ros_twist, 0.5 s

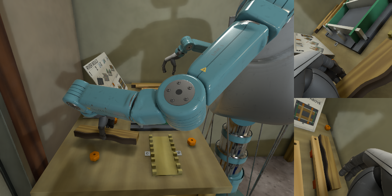R 456 -275 142, 2 0 -100, 97 -26 1, 57, tips 15 11 124, 22 82 126, 4 83 126. L 457 376 58, 0 0 -100, -29 96 0, 38, tips 15 -20 124, 21 -73 125, 4 -74 126. Base. Camera 95 752 431, 42 -81 -41, -89 -46 2

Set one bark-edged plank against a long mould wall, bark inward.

right_twist: {linear: {x: 0.000, y: 0.000, z: 0.000}, angular: {x: 0.00, y: 0.00, z: 0.00}}
right_gripper: {position: 0.057}
right_thumb: {thumb_x: 0.000, thumb_y: 0.000, thumb_z: 0.000}
right_index: {index_x: 0.000, index_y: 0.000, index_z: 0.000}
right_middle: {middle_x: 0.000, middle_y: 0.000, middle_z: 0.000}
left_twist: {linear: {x: -0.110, y: -0.137, z: 0.068}, angular: {x: -0.02, y: 0.02, z: -0.36}}
left_gripper: {position: 0.024}
left_thumb: {thumb_x: 0.000, thumb_y: 0.000, thumb_z: 0.000}
left_index: {index_x: 0.000, index_y: 0.000, index_z: 0.000}
left_middle: {middle_x: 0.000, middle_y: 0.000, middle_z: 0.000}
cmd_vel: {linear: {x: 0.000, y: 0.000}, angular: {z: 0.000}}
